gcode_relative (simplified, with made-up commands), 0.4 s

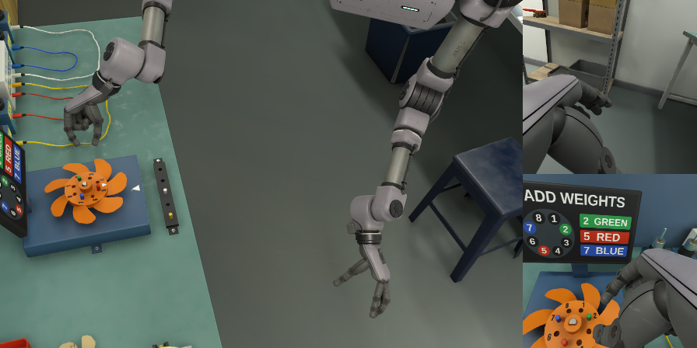R 434 -595 999, 42 18 -89, 15 -98 -13, 14, tips 15 26 124, 22 67 126, 5 44 74, -11 40 66, -27 38 59. L 511 122 751, 63 -32 -71, -49 -87 -4, 96, tips 15 12 123, 26 -105 124, 5 -106 125, -16 -106 122, -40 -102 103. Base. Camera 1168 -57 1978, -61 -9 -78, -25 96 8

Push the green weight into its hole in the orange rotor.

M2
